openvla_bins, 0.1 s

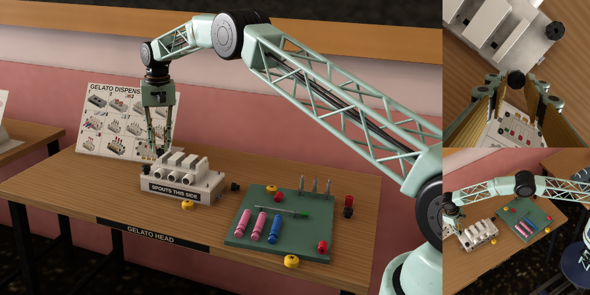R -228 -9 1598, -2 92 39, -98 5 -17, 29. Base. Camera 765, 2 -92 -40

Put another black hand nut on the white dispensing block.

128 130 129 129 128 128 29 128 128 128
